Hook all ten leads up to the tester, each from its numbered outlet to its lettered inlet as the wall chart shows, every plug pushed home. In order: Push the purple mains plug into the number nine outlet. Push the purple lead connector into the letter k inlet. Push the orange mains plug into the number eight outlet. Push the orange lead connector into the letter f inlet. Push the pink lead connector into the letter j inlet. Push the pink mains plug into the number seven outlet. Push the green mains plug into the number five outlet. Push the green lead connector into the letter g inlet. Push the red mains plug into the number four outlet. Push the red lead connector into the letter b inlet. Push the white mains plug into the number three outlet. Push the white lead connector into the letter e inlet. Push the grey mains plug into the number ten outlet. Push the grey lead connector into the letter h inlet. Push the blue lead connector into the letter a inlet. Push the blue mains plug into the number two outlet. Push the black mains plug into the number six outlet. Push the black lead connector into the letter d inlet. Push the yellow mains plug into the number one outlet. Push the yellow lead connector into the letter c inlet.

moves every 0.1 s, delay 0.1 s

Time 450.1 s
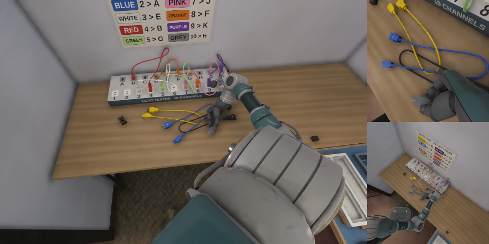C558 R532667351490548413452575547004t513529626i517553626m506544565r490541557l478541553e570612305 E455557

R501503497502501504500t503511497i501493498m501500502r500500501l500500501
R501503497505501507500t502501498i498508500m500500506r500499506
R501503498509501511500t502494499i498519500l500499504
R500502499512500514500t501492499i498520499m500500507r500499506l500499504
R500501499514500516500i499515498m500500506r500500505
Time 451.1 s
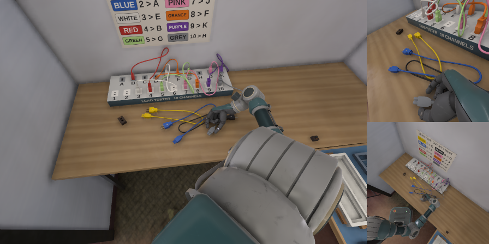C558 R532668351464568436431526567020t515522624i516570623m506544575r490540568l479539561e573618288 E455557

R501503497513500513500i498508502r500500498l500499502
R501503497511500510500
R500502498506500506500
Ri499501501l500500499
Rt500501500i500501500l500500498
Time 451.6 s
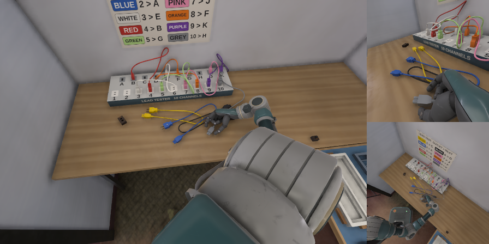C558 R532669351451570448428501570023t515522624i514578626m506543575r490540567l479538563e570622281 E455557

Rt500506499i501494499m500500499r500500499l500500497
Rt501511498i502489498m500500497r500500497l501500497
Rt501512498i502487498l501500497
Rt500508499i501492499m500500497r500500497l501500497
Rt499491501i499503501m500500502r500500502l499501500
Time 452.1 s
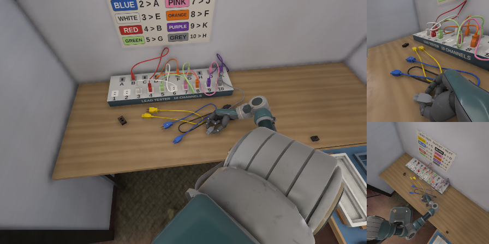C558 R531669351451570448428501570007t516532623i516567624m506543572r490540564l479539559e570622281 E455557

Rt499488502i499506502r500500502
Rt499488501i499506501l499500502
Ri499502500l500500502
Rt499495501
R499501500501499500500t499504500i500496500
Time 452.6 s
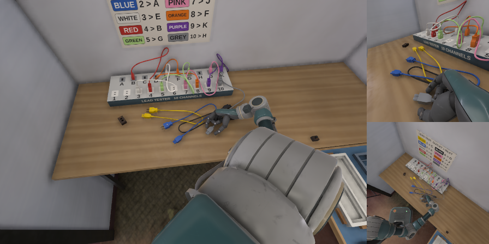C558 R532669351451570448428501570021t516521624i515572625m506543574r490540565l478539560e570622281 E455557

R497501501501496500500t499505500i500495500l500500499
R495501501502493500500t499507500
Ri500495500
R497501500t498505500i500495500
R498501499500499500500t498506499i500495500
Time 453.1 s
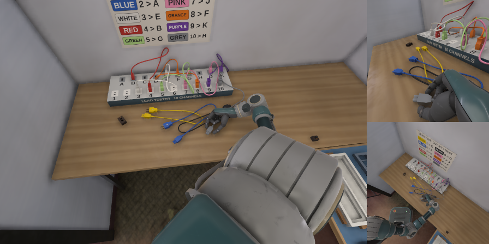C558 R531669352454571447424500565015t517525625i515567626m506543574r490540565l478539559e570622283 E455557

Rt498506499i500494500
Rt498506500i500494500
Rt498502500i500494500
R499501499t499508498i501490497
Rt500520493i503479492m500500497r500501498l501501498
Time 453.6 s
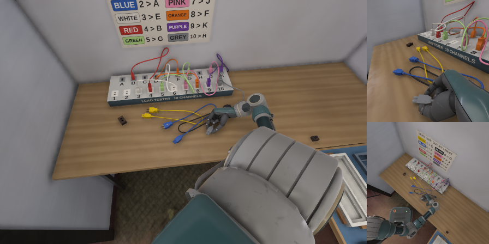C558 R531669352454571446423500564008t516529625i515563627m506543574r490540565l478539559e570622284 E455557

Rt502530488i506470486r500500497
Rt502531488i506470487m500500497l501500497
Rm500500497r500500497l500500498
R499497499t502533486i506469485m500500497r500500497l500500498
R500484499501501499500t503535485i507467483m500500497l500500498
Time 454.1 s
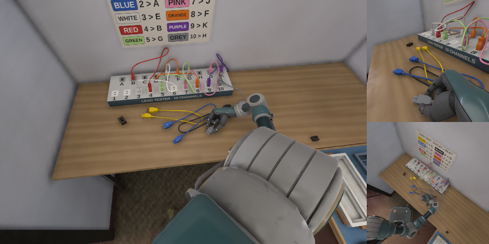C558 R531669352455571446423500564006t517530625i516560626m506543570r491540562l479540556e570622284 E455557

R501469500502502498500t502532487i506470485m500500497r500500497l500501498
R504456501506504495500t501524492i504477491m500500497l500501498
R506449503509506492500t500518495i503483494m500500497r499501497l500501498
R508444504511508489500m500500497l500501498
R509442505512509487500t501522493i501479492m500500497l500501498
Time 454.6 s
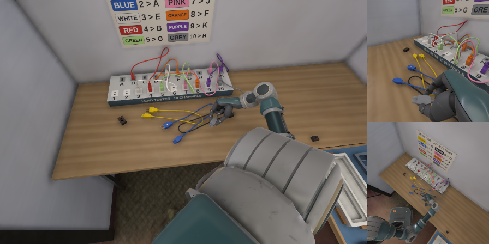C558 R533650353458580457428500569007t516530625i517560626m506544566r490540558l479541553e575619279 E455557

R509441506513509485500t502526491i503476490m500501498r500501499e516488497
R508441506513509484500t503529489i505473488
R508442507512509484500t503532487i505470485m500501499r500502499l500500499
R508442507512510484500t505534485i502467482
R508442507511510483500t507535484i505465481
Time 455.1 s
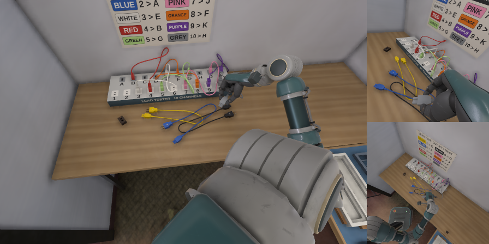C558 R538621359477596483441500581007t514531625i517560626m506545563r490542556l478542551e584612278 E455557

R507448506510509484500i506466482
R504468503506505490500t506536484
R501488501
hold
hold
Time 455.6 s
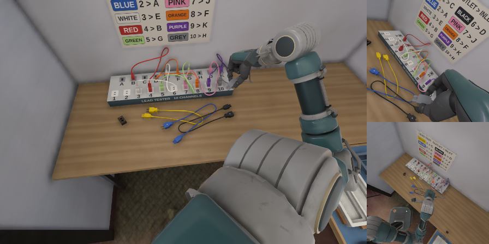C558 R542603362494600496449500586007t517530625i516560626m506545562r490543556l478542551e590604286 E455557

hold
B503500500
B513501500
B527503500
B541505500
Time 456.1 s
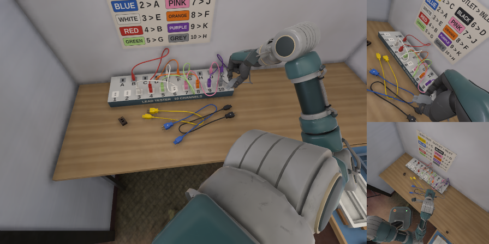C558 R541603362493600496449500586007t517530625i516560626m506545562r490543556l478542551e589604286 E455557

B549505500
Rt501530488i505472487r500501499 B549505500
R500500499t500521493i504480492m500501499 B542504500
Rt500518494i503483493 B529503499
B514502499
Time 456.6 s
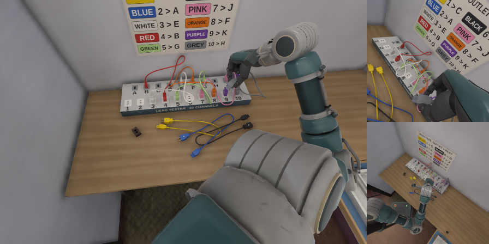C558 R542604361494600496449500586007t516530625i518560626m506545562r490543555l478542551e592604284 E455557

Ri501481493m500500501
hold
hold
hold
hold
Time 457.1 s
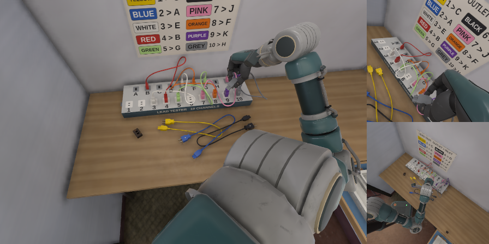C558 R542603362493600496449500586008t516531625i515561626m506546562r490543555l478542551e589604286 E455557

hold
hold
hold
R519500504501501498500
R535501510503502496500
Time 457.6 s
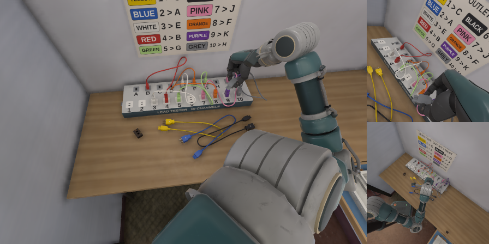C558 R542603362494600496449500586008t516531625i515561626m506546562r490543555l478542551e590604286 E455557

R530504516506505491500
R511505519508508486500
R495503519510510482500t501519494i504479492
R489500518511511480500t501523492i505476490
R486499517511512479500t501526491i505473489
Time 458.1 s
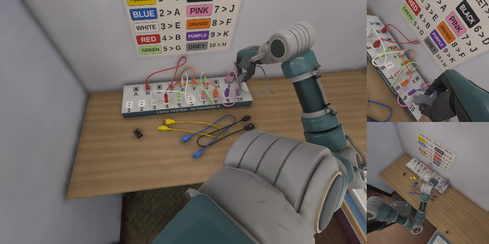C558 R551605371516598508460498592008t516531625i516561626m506546562r490543555l478542551e592601286 E455557

R485500519510511479500t500518494i503480493
R485506525510510479500t500517495i503481494
R485514532508510481500
R485524537507509483500i503481493
R486531540506507485500t501522493i504478491e487468547
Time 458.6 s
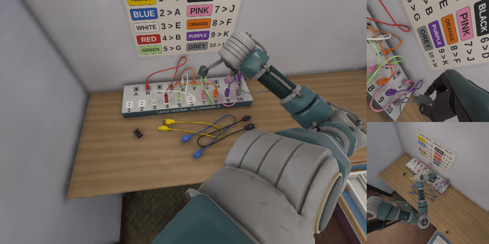C558 R546609385551584518477494597008t515530625i515560626m506546563r490543555l478542551e592590303 E455557

R488535539504505488500t501525491i504475489e483473542
R492535536503504491500t502530489i505472487e477489534
R493536534502503494500t503533487i505469485
R493538533502502496500t506536484i502467482
R493538531501501498500
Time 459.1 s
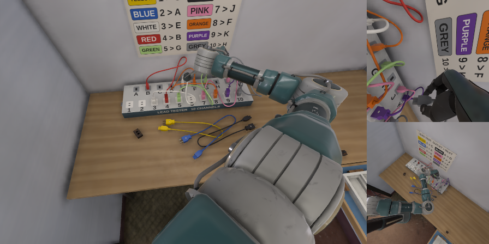C558 R542626405568571518484491598007t513530625i517559626m506546563r490543555l478542551e582582322 E455557

R493537527
R494534521500499500500
R496531514
R497528509
R498525506
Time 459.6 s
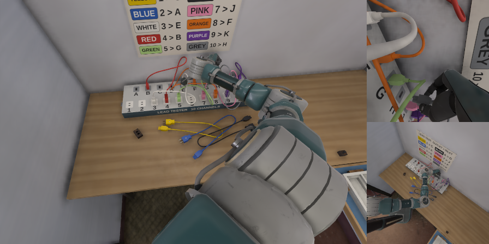C558 R540643417570569518485491598007t516530625i516559626m506546563r490543555l478542551e568595325 E455557

R498517503t503532487i506471486
R499508500t502524492i504478491m500500499
Rt501519494i503483494
hold
hold
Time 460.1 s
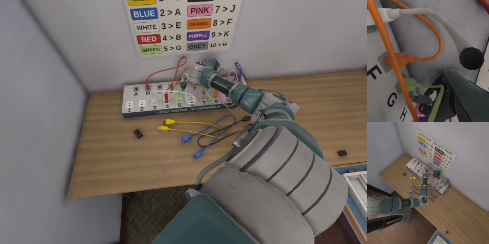C558 R539650418569570518484490598008t516530625i516560626m506546562r490543555l478542551e564599324 E455557

Rm500499501
hold
R500498498
hold
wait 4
R501503499501501495500
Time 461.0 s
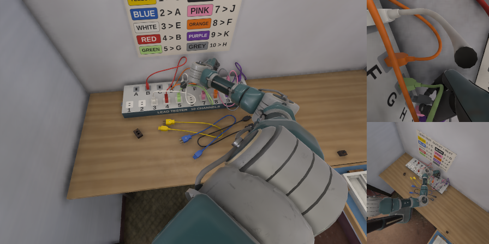C558 R539649418569570518484491598007t516530625i516560626m506545563r490543555l478542551e564599324 E455557

R502507499501502491500
R500508499501502493500
R500504499
R500502498
R501503498
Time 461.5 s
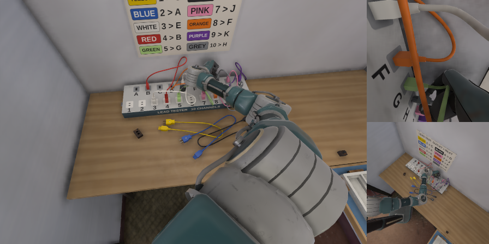C558 R540652418575563517485490598007t516530625i516560626m506545563r490543555l478542551e561601325 E455557

R501506499
R500508499
R500507498t501521493i503480492
Rt502524492i504477491
Rt503527490i505473488
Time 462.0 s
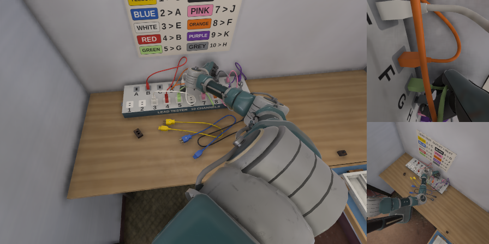C558 R540654419575563518485490598007t514530625i515561626m506545563r490543555l478542551e560602325 E455557

Rt504530488i506470486
Rt505533486i507468484
Rt505536484i507465482
hold
R502504498499500502500
R502504498499500504500
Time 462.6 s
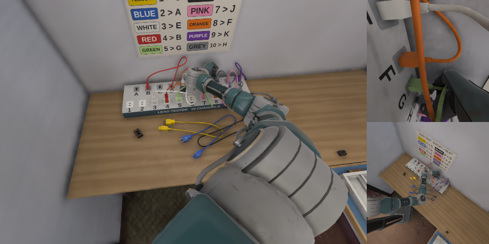C558 R540654419575563518485490598006t514531624i515560626m506545563r490543555l478542551e559602325 E455557

R503504497499500506500
R503505497498500508500
R502505498498500508500
R501504498499500505500
R501504497
